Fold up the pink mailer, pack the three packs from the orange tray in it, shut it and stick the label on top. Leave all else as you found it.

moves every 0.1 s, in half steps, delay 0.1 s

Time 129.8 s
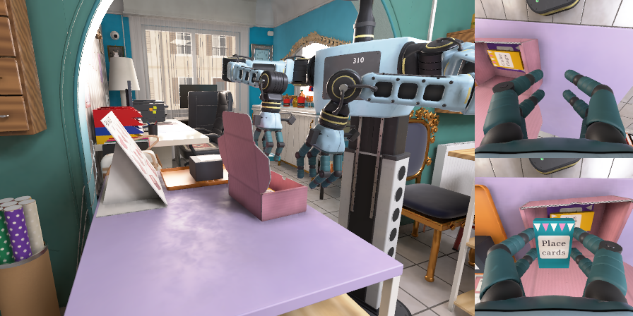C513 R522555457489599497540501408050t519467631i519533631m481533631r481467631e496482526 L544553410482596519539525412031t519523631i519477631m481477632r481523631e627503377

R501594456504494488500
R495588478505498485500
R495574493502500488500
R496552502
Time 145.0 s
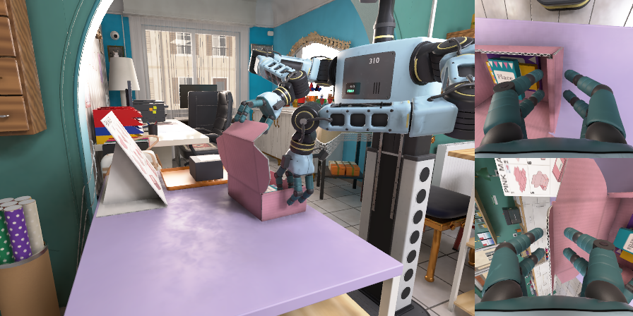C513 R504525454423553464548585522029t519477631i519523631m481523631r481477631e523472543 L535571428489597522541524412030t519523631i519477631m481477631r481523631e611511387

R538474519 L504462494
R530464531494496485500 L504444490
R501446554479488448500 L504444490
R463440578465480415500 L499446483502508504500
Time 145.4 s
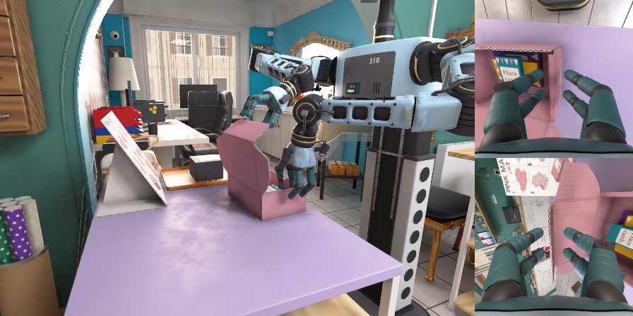C513 R508519460434562458560577520029t519477631i519523631m481523631r481477631e523470551 L535563426489597522541524412030t519523631i519477631m481477631r481523631e612509385

R425458596459480396500 L487434464508532514500
R401490600460482393500 L480418441512552523500
R387528588468486396500 L479408422513562531500
R389562568475488398500 L479406413513566536500
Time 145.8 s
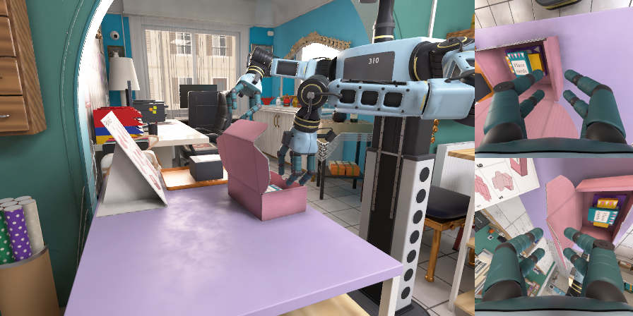C513 R495518474478579442591537517029t519477631i519523631m481523631r481477631e529475578 L532551419485594530516532407030t519523631i519477631m481477631r481523631e615504382

R405594542483488401500 L480408411512570540500
R433606517488488414500 L477412414512576549500
R472592490492492445500 L471422425509584559500
R499568472e483534438 L461444447509586568500
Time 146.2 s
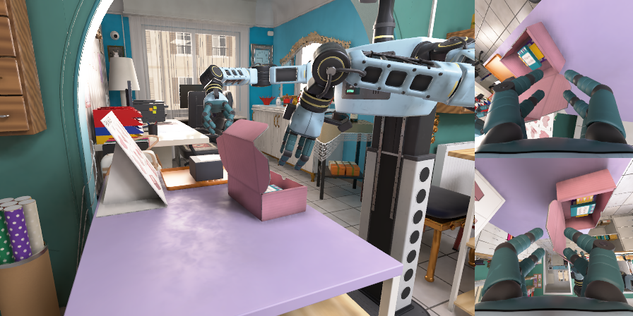C513 R482535478524574437597488523029t519477631i519523631m481523631r481477631e524487566 L528536404476586545466536413030t519523631i519477631m481477631r481523631e617501380

R514546466500500494500 L444480480507584573500
R514532472 L437514511504570568500e454522530
R509520485 L447538533501544545500
L462546540
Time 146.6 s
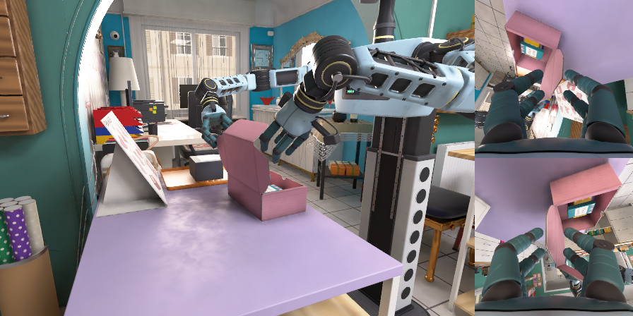C513 R484541473526573437596485523029t519477631i519523631m481523631r481477631e524489562 L518535403468574560423517438030t519523631i519477631m481477631r481523631e611503384

L478544540
L487534531
L495520519
hold
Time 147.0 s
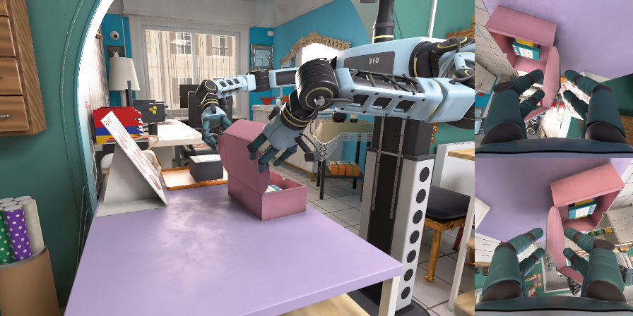C513 R484542473526573437596486523029t519477631i519523631m481523631r481477631e524489562 L514541409468573560421514440030t519523631i519477631m481477631r481523631e609506386

hold
L503500501
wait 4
R504498500 L503500501
hold
hold
hold
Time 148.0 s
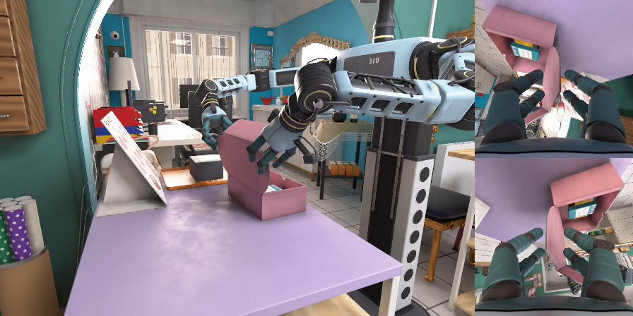C513 R485542473526573437596486523029t519477631i519523631m481523631r481477631e524489562 L514542409467573560422514440030t519523631i519477631m481477631r481523631e609507386

Rt500504500i500496500m500496500r500504500 Lt500495500i500505500m500504500r500496500
hold
Rt500504500i500496500m500496500 Lt500495500i500505500r500496500
Rt500504500i500496500m500496500r500504500 Lt500495500i500505500m500504500r500496500
Rt500504500i500496500m500496500r500504500 Lt500495500i500505500m500504500r500496500
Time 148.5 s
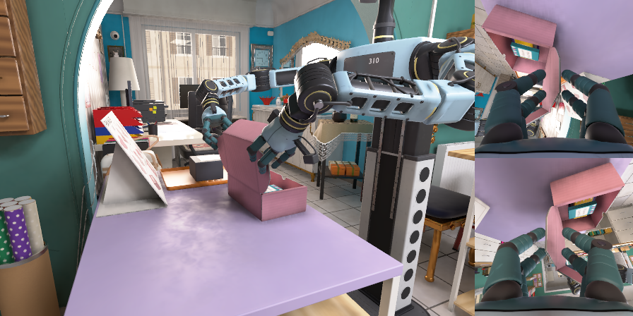C513 R485542473526573437596486523022t519481631i519519631m481520631r481481631e524489562 L514542409467573560422514440021t519518631i519481631m481480631r481520631e609507386

Rt500504500i500496500m500496500 Lt500495500i500505500m500504500r500496500
Rt500505500i500496500m500496500r500504500 Lt500495500i500505500m500504500r500496500
Rt500505500i500496500m500496500r500504500 Lt500495500i500505500m500504500r500496500
Rt500505500i500496500m500496500 Lt500495500i500505500m500504500r500496500
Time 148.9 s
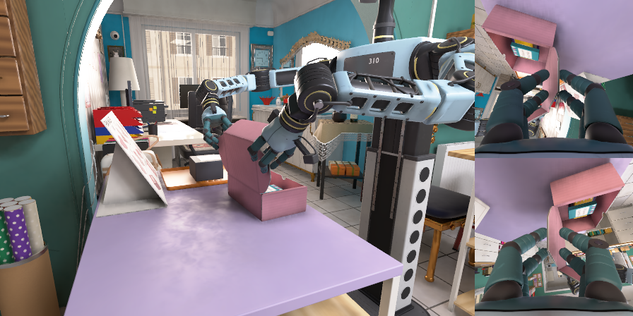C513 R485542473526573437596486523011t519487631i519514631m481515631r481485631e524489562 L514542409467573560422514440008t519511631i519488631m481485631r481515631e609507386

Rt500505500i500496500m500496500r500504500 Lt500495500i500505500m500504500r500496500
Rt500499500i500496500m500496500r500504500 Lt500500499i500505500m500499500r500496500
Ri500496501m500496501 Lt500501500i500505500r500496501
Ri500501500m500501500r500504500 Li500501500r500496501
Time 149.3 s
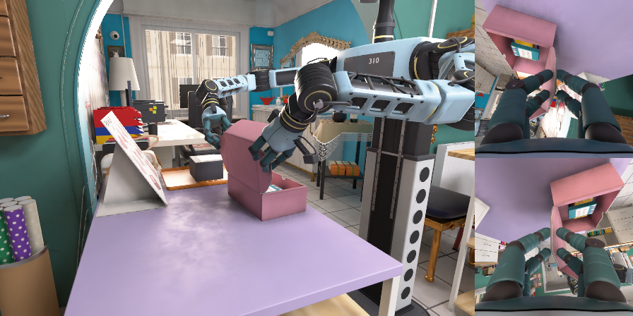C513 R485542473526573437596486523006t519488631i519510631m481511631r481489631e524489562 L515542409467573560422514440002t519510631i519492631m481486631r481510631e609507386

Rr500504501 Lt500494498i500505497m500506498r500497498
Lt500490496i500510495m500513496r500491495
Ri500501500m500501500r500504500 Lt500487494i500515492m500517493r500487492
Rt500503499i500495499m500495499r500504498 Lr500489494
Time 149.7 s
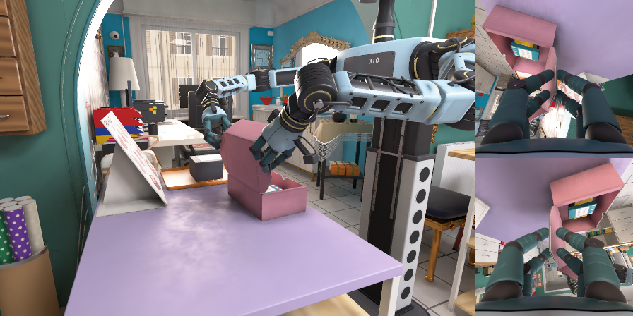C513 R485542473526573437596486523008t519487631i519511631m481512631r481492632e524489562 L514542409468573560422514440000t519508631i519493631m481489630r481505629e609507386

Rt500507497i500489496m500488496r500509495 Lm500512495r500492496
Rt500511496i500484493m500483493r500514492
Rt500509496
R508496503503512501500r500513493 L508498503498488501500
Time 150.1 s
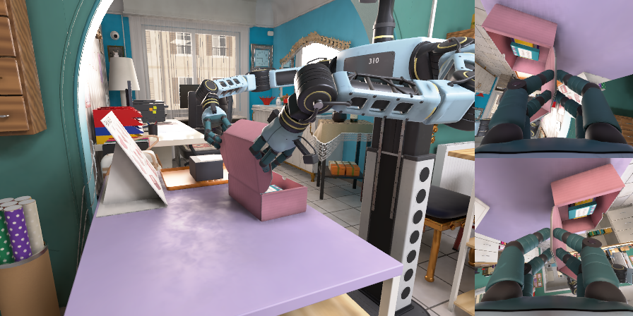C513 R485542472526573437596486523000t519491630i519505629m481509630r481495630e524489562 L514542409468573560421514440000t519508630i519494630m481490630r481505628e609507386

R522494506506538504500t500507497m500486493 L521496515493462499500
R538492508509566507500 L532494530490434498500
R550492505509584507500i500490495 L538492540488416496500
R552492500509590507500e519436546 L534494546488410498500
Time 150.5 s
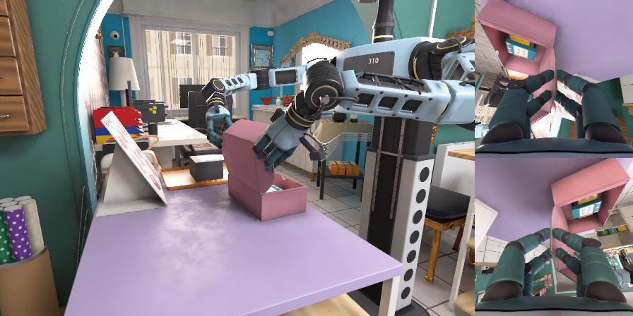C513 R487542473508577436599488498000t518490630i519505629m481509630r481495630e526484573 L517541411455577547439512422000t519508630i519494630m481490630r481505629e620507381

R551496492506590508500e510446518 L526496548490410502500e533494486
R551500487501586513500e501486502 L522500547490412508500
R551502483496584517500e491524484 L521502550489414515500t500490496m500509496r500490495
R554510484489586526500e482546458 L522510554487414525500e485522511
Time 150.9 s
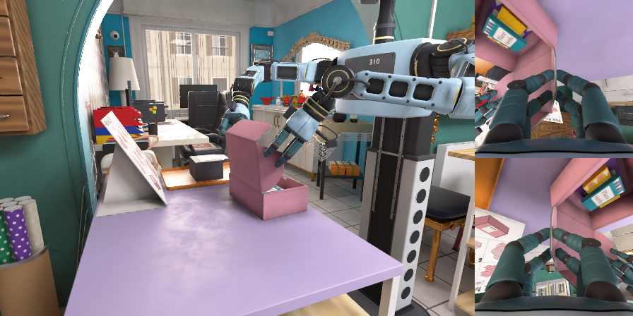C513 R495541473472578445586495449000t519491630i519505629m481508629r481494630e528480576 L522541417439578512487505401000t519508630i519494630m481491630r481506629e625507380

R560520484479592539500m500489495e473564425 L527520560484410539500e460576549
R563526485471590549500e471580395 L532528560483412553500e457598570
R561532485461578551500e481594382 L532532556486422560500
R553534491461558551500e494594392 L530536546487442562500
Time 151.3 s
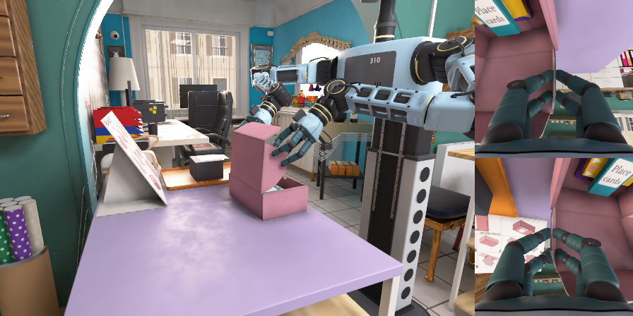C513 R506545472427558464545501411000t519491630i519505629m481508630r481494630e524491562 L527544426426558466542500409000t519507630i519494630m481492629r481506629e618520389

R546540501463534552500e507586417 L532542536484466561500
R542544508468518554500e514578436 L536546528479484559500
R538548512473506555500e521574450 L535550522475494556500
R532548510477502553500e528582464 L529550518476500551500
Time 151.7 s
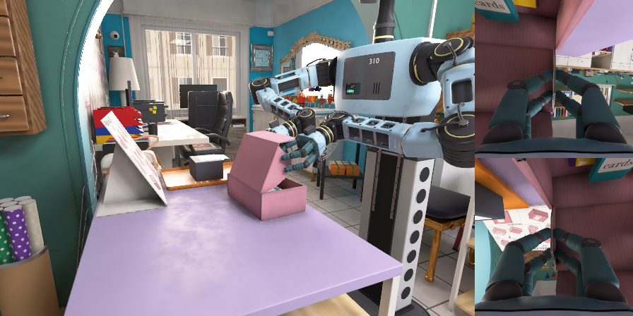C513 R511550472411531467532493405000t519491630i519505629m481508630r481493630e526505550 L531550431419530450554507416000t519507630i519494630m481492629r481507629e620530396

R525546509479500550500r500516492e536584476 L523550514478502546500
R520538507484500539500e535572485 L518540512480502536500r500488494
R515522505490500524500r500515493 L512526508488502522500
hold
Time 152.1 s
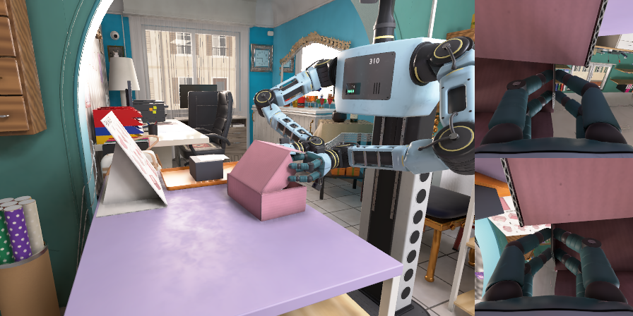C513 R515557474406502465534489407000t519491630i519505629m481507630r481493631e531517547 L535557433415501448552511415000t519507630i519493631m481492629r481507629e622534400

R504502500
hold
hold
Lt500495498i500509496m500504498r500493497
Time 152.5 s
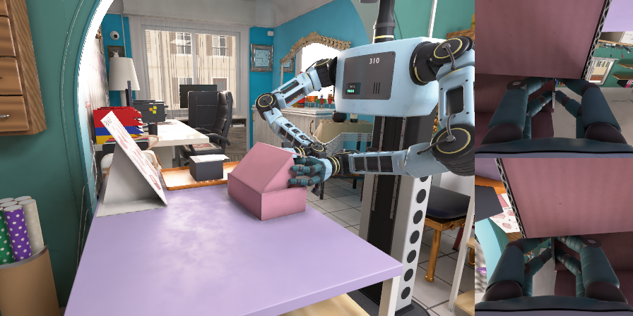C513 R516557474406500465535489407000t519491630i519505629m481507630r481493631e531517547 L535557433414500449551511415000t519508631i519493631m481492629r481508629e622534400

Lt500499500i500501500m500501500r500499500
Lt500502500i500498500m500498500r500502500
Lt500504500i500496500m500496500r500504500
Rr500516491 Lt500510499i500489499m500490500r500509500
L500500500t500520499i500477499m500477501r500525500
Lt500528498i500476500m500478501r500532499
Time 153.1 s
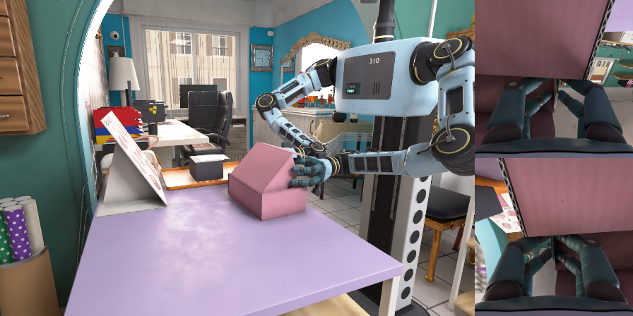C513 R516557474406500465535489407000t519491630i519505629m481508630r481494630e531517547 L535557433414500449551510415028t519523631i519479631m481479630r481522630e622534400

Lt500526498m500483501r500520500
Lt500511500r500507500
Lt500499501
L513498505t500494502m500498500
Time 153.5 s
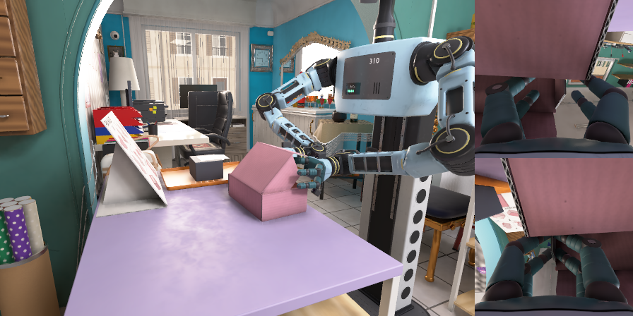C513 R516557474406500465534489407000t519491630i519505629m481508630r481494630e531517547 L535557433414500449551510415058t519540630i519466631m481467631r481536630e622534400

L536500520t500495501
L555500527
L556500525501502497500r500499501
L548496495506512482500
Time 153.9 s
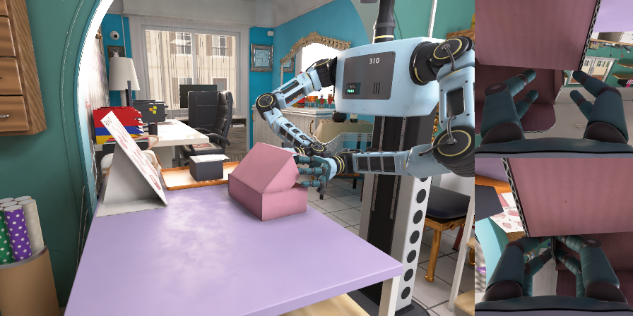C513 R516557474406500465534490407000t519491630i519505629m481508630r481494630e531517547 L542557437414500449551510414053t519535631i519465631m481466631r481535631e625535401

L546490444514528451500
L543480406518544423500
L541470396518554408500
L532460411512560408500
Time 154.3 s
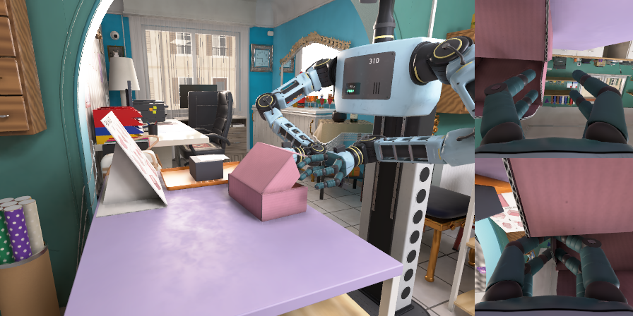C513 R516557474406500465534490407000t519491630i519505629m481508630r481494630e531517547 L549556425413537469534502406053t519535631i519465631m481466631r481534631e640516382

L510436442499568420500
L485410469483578433500
L462384492471588445500
L449374508462594451500e433436489
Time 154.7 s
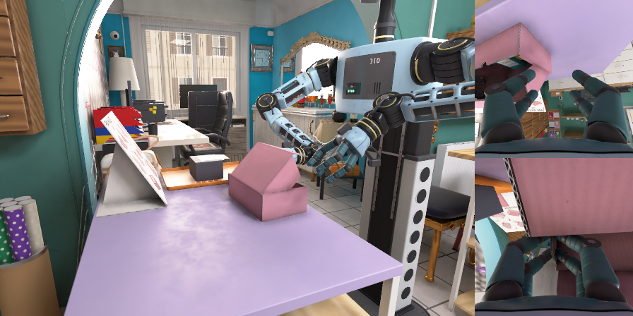C513 R516557474406500465534490407000t519491630i519505629m481508630r481494630e531517547 L549545417430572498491488401053t519535631i519465631m481466631r481534631e648493374

L447396535457594453500e384454498
L451430566453588455500e347464512
L458466598453574461500e328472530
L460490618454556467500e319476554
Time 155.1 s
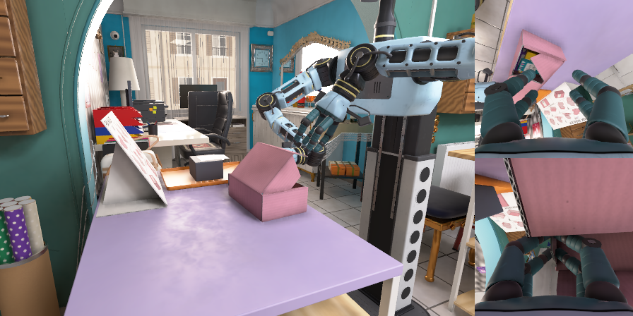C513 R516557474406500466534490407000t519491630i519505629m481508630r481494630e531517547 L540532428457590506436474428053t519535631i519465631m481466631r481534631e626487375

L463500630454546473500e322476576
L462506633456540477500e333474598
L466512627460534482500
Rt500506497m500487493 L469520613466528486500
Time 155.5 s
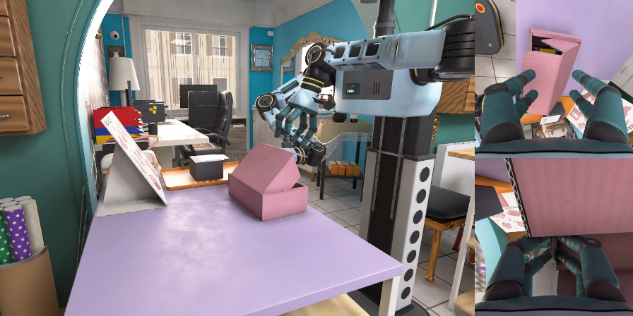C513 R515557474406500466534490407000t519491630i519505629m481508630r481494630e531517547 L533534449470595491418470452053t519535631i519465631m481466631r481534631e597482389

L477532575479520491500
L482538536
L490532506
L497522497501500502500
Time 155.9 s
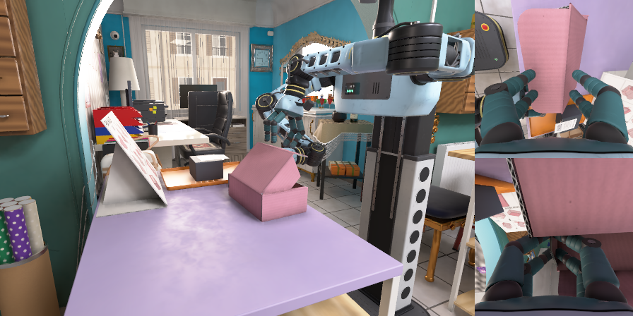C513 R515557474406500465534490407000t518490629i519505629m481509630r481494630e531517547 L530539456473595487414470460053t519535631i519465631m481466631r481534631e587483399

hold
L500502500
hold
hold
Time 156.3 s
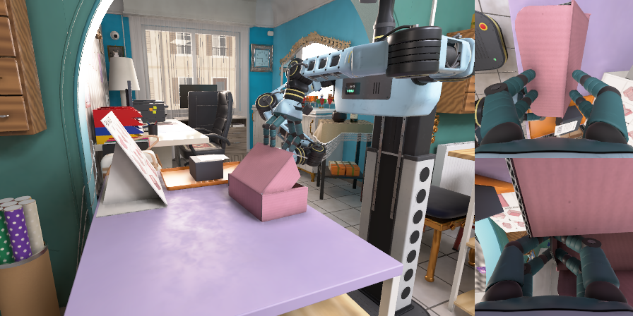C513 R515557474406500465534490407000t518490629i519505629m481508630r481494630e531517547 L530541455472595487414469459053t519535631i519465631m481466631r481534631e587484399

hold
Rt500503499i500495498m500493497r500507497
Rt500501500i500501500m500501500r500501500e505508507
Rt500498500i500502500m500502500r500498500
Rt500496500i500504500m500504500r500496500 Li500501501
Rt500493500i500509501m500506500r500490500
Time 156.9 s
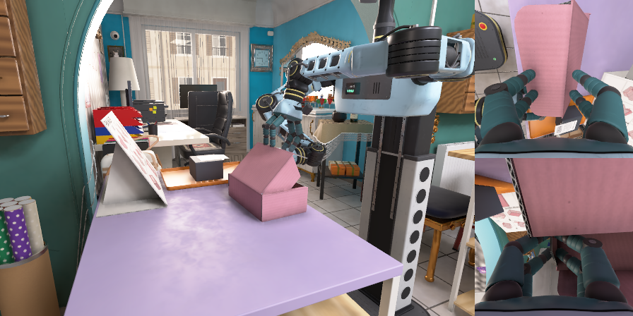C513 R515557474406500466534490407003t518488630i519507629m481511630r481492630e532518548 L530541456472595487414469459053t519535631i519465631m481466631r481534631e587484399

Rt500492501i500510501m500507501r500489500
Ri500508502r500492501
Rt500499501i500505501 Li500500499
R517498504i500503501e507512506
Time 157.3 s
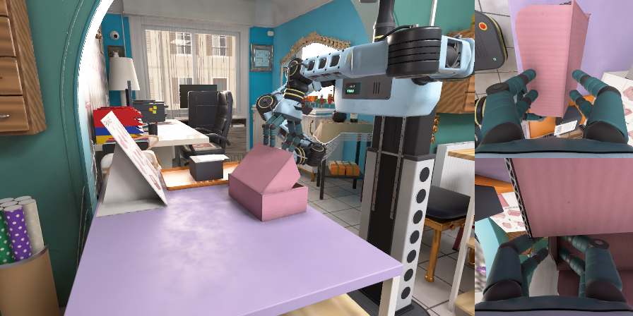C513 R515557474406500466534490407019t518481631i519516631m481517631r481482631e532518548 L530541455472595487414469459053t519535631i519466632m481466631r481534631e587484399

R543498510e520532516
R557500517e528542525
R555498518501498497500e527538534
R530494531503492486500e519514568
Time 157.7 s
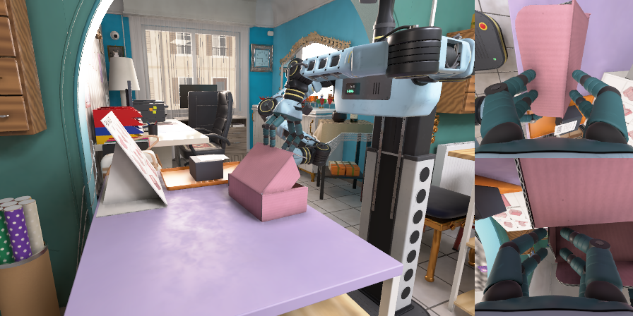C513 R523557476406501465534490407019t518482631i519518631m481517631r481482631e535524551 L530541455472595487414469459053t519535631i519466631m481466631r481534631e588484399

R497488549506482467500e503472616
R469480567510474450500
R458476576510470442500
R451476570509468433500 Li500499501
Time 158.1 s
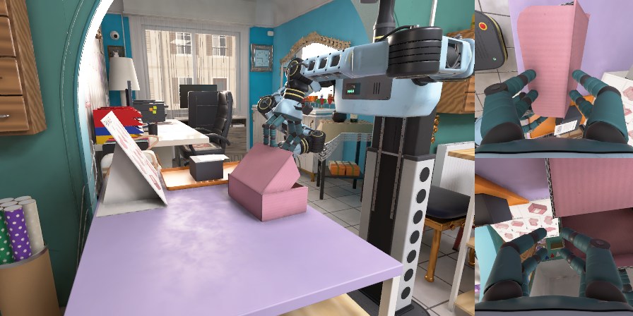C513 R519555487417530453544484412019t518482631i519518631m481518631r481482631e535515574 L530541456472595487414469459053t519535631i519466631m481466631r481534631e588484399

R446482557507468423500
R440488542506466415500
R435488521500470418500
R427488496495476426500
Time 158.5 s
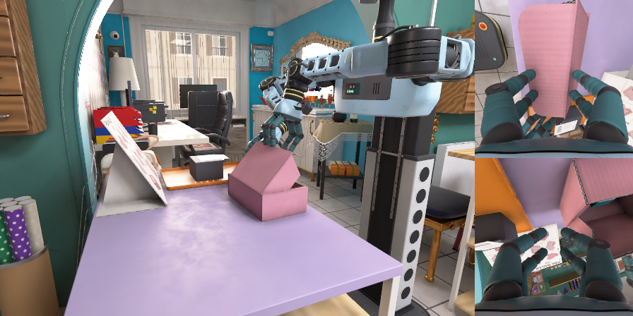C513 R510556494444562445548470418019t518482631i519518631m481518631r481482631e541494595 L530540456472595487414469459053t519535631i519465631m481466631r481534631e588484399

R419490477493482436500
R412494470493484442500e452452453
R406498467495484446500e445466434
R401502455497482445500e436500408
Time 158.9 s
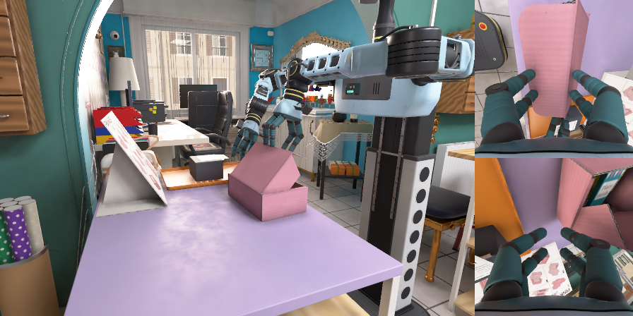C513 R497556490476575439542451423019t518482631i519518631m481518631r481482631e536486590 L529541456472595487414469459054t519535631i519465631m481466631r481534631e587484399

R400510436497478441500e434546378
R418518413494474440500e436566345
R450524395495474450500
R479528383495476463500 Li500501499
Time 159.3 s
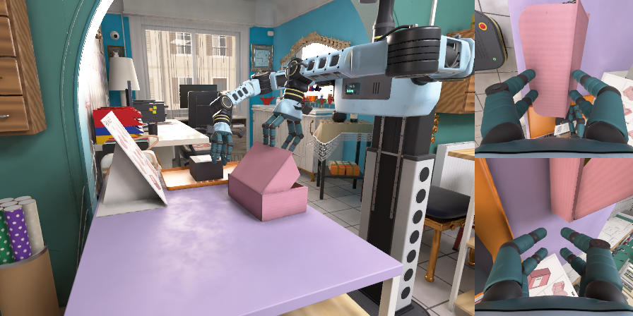C513 R481560474514577437533437430019t518482631i519518631m481518631r481482631e525494566 L529541456472595487414469459054t519535631i519465631m481466631r481534631e587484399

R498530380497478473500
R520530381499484481500
R542528387 L504500498
R557522407 L503512497503500492500
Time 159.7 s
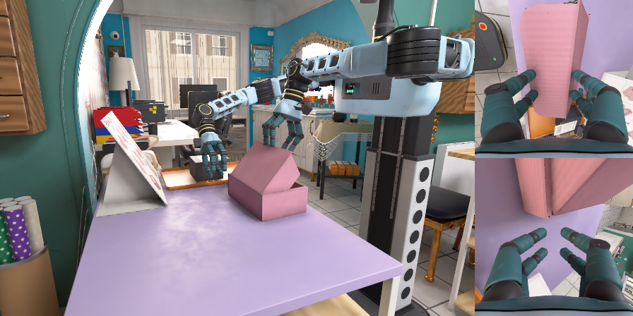C513 R484564457528574438532432434019t518482631i519518631m481518631r481482631e525502538 L529541455472595487414469459053t519535631i519466631m481466631r481534631e587484399

R556516431e507504469 L504528494508498482500
R546508459 L501540493509498481500
R532504478 L500544494
R522502491 L495538493501500497500
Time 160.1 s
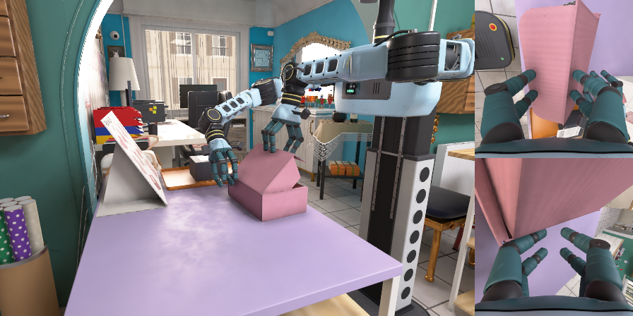C513 R492566447527574439532433433019t518482631i519518631m481518631r481482631e526502535 L530546455481598491412479458053t519535631i519466630m481465631r481535631e587487399

L493532494496500506500i500500501
L491528495m500501501
L491526493
L489524494r500499499
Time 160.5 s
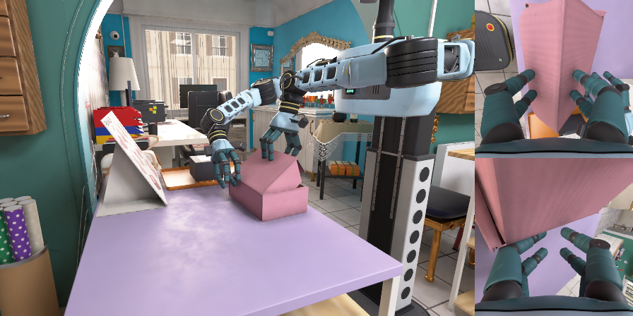C513 R493566447528574439533433433020t518482631i519518631m481518631r481482631e526502536 L528551453478597489412476458055t519535631i519464631m481464632r481535631e587489400

L489522494
L491522495i500502500m500503500
L496522495i500503500
L499520498500500504500m500504499
